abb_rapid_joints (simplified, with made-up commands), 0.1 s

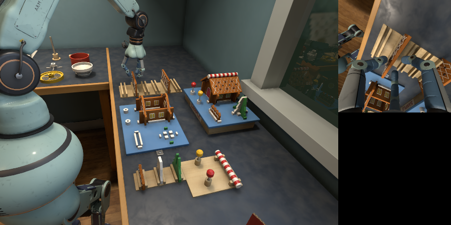R joints 30 26 101 10 48 31, 405 -231 98, -3 7 -100, 38 -92 -8, 36, tips 0 -27 146, 22 13 146, -22 13 146. Torso joints 240. Base. Camera -493 -479 532, 81 6 -58, 11 -99 5
MoveAbsJ [30.2,26.2,101.5,10.1,48.2,30.9], v10, fine, tool0;
g_MoveTo 36.5;
Set_thumb [0.0,-26.7,146.3];
Set_index [22.4,13.1,146.2];
Set_middle [-22.4,13.5,146.4];
Set_torso [239.6];
Set_base [0.0,0.0,0.0];

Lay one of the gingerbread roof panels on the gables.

MoveAbsJ [30.2,26.3,101.5,10.2,48.1,30.8], v10, fine, tool0;
g_MoveTo 31.7;
Set_thumb [0.0,-22.7,146.2];
Set_index [19.3,11.1,146.2];
Set_middle [-18.4,10.5,146.4];
Set_base [0.1,0.0,0.0];
